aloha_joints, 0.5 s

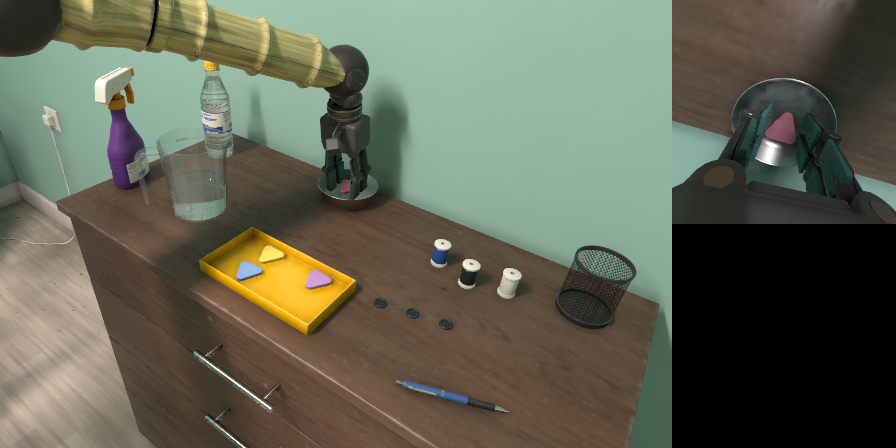R joints 91 -3 -51 33 -123 63 154, 1057 -375 40, 13 -2 -99, -3 100 -2, 42. Torso joints 734. Camera 351 -827 520, 68 46 -57, 59 -81 5
[1.586, -0.059, -0.886, 0.573, -2.138, 1.106, 2.695, 0.38, 0.734]

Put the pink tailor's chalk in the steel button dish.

[1.557, -0.044, -0.891, 0.530, -2.135, 1.104, 2.711, 0.51, 0.734]
